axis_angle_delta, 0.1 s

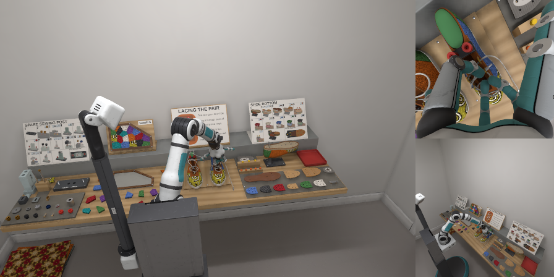R 613 -302 128, 32 -18 -93, -94 -14 -30, 14, tips 0 -15 133, 113 -37 129, 9 12 133, -9 12 133, -113 -37 129. Base. Camera -838 -131 1203, 85 -6 -53, -10 -99 -5

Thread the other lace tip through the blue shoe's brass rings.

position: -0.4 -0.6 0.4; rotation: 0.84 -0.19 0.51 9.7; gripper: 1.4; thumb: 0.0 0.0 0.0; index: 0.0 0.0 0.0; middle: 0.1 0.0 0.0; ring: 0.0 0.1 0.0; little: 0.0 0.0 0.0
base: 0.0 0.0 0.0
